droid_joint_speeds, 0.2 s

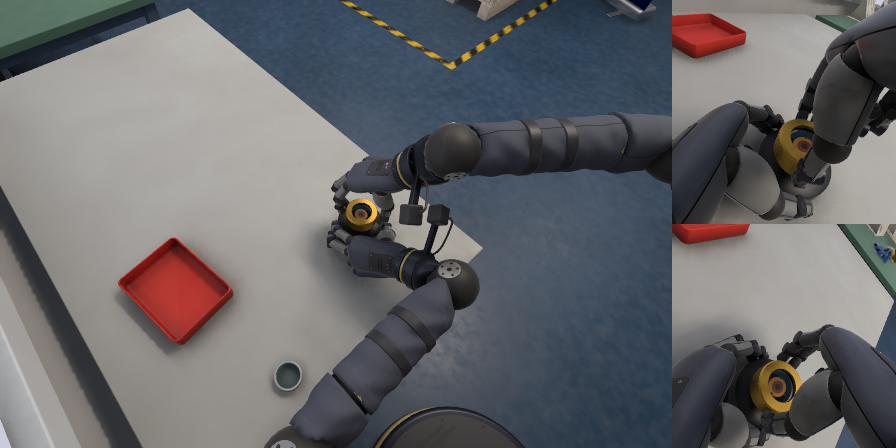R joints 91 32 -93 91 71 -56 35, 623 -68 912, 0 0 -100, 87 49 0, 58, tips 15 11 124, 24 83 126, 6 84 125, -10 41 58, -22 41 53. L joints 63 5 -83 91 1 -97 156, 616 -63 871, 70 -41 -59, -50 -87 0, 78, tips 15 1 124, 24 -93 125, 6 -92 125, -10 -43 56, -22 -42 51. Torso joints 611. Camera 376 189 1458, 40 -32 -86, -59 -81 3

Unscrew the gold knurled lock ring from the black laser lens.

[0.04, -0.31, -0.05, 0.16, -0.90, -1.02, 2.25, 0.33, -0.001, -0.009, 0.000, 0.000, 0.010, 0.000, 0.000, 0.013, 0.000, 0.000, 0.000, 0.000, 0.000, 0.000, 0.000, 0.00, 0.00, 0.00, 0.00, 0.00, 0.00, 0.00, 0.34, 0.000, 0.000, 0.000, 0.000, 0.000, 0.000, 0.000, 0.000, 0.000, 0.000, 0.000, 0.000, 0.000, 0.000, 0.000, 0.001]
